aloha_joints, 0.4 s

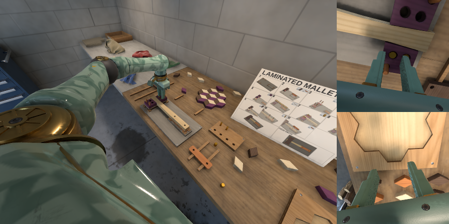R joints 117 84 -120 118 -122 97 -86, 372 -416 147, 0 0 -100, 100 0 0, 48. L joints 85 54 -93 58 116 -91 23, 542 492 76, 0 2 -100, 15 99 2, 26. Torso joints 356. Base. Camera 120 54 553, 52 46 -72, 67 -75 0
[1.477, 0.944, -1.623, 1.010, 2.031, -1.585, 0.393, 0.23, 2.045, 1.458, -2.101, 2.056, -2.128, 1.691, -1.493, 0.44, 0.356, 0.000, 0.000, 0.000]

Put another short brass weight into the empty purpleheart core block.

[1.595, 0.980, -1.669, 1.210, 2.075, -1.684, 0.596, 0.23, 2.045, 1.458, -2.102, 2.055, -2.128, 1.690, -1.494, 0.44, 0.356, 0.000, 0.000, 0.000]
